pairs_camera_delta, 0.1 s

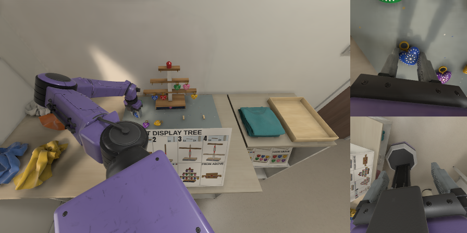R 378 232 221, 0 62 78, 54 66 -52, 94. L -246 -15 883, 0 62 79, 91 33 -26, 40. Base. Head 57 52. Camera 709, 0 -62 -78

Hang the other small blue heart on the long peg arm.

R: position x=+0 y=+0 z=+0 | L: position x=+22 y=-21 z=-21 rotation rx=+10.0 ry=-0.2 rz=+1.4 grip=-3 | base forward=+0 left=+0 turn_left=+0.0
